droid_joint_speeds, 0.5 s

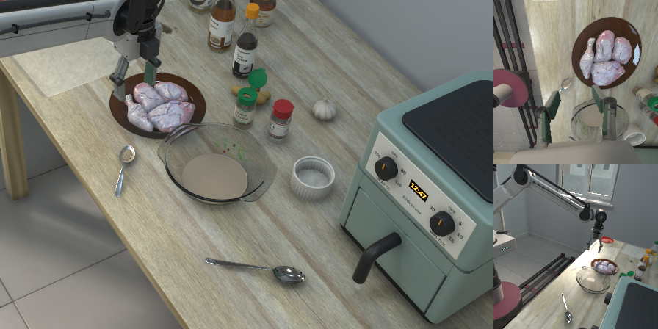R joints -25 50 114 0 91 105, 773 341 155, -1 0 -100, 99 16 -1, 65. Torso joints 274. Camera 171 -642 1205, 47 49 -73, 81 -58 14

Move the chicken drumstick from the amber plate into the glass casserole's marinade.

[-0.03, 0.21, 0.00, -0.01, 0.00, 0.35, 0.49, 0.000]
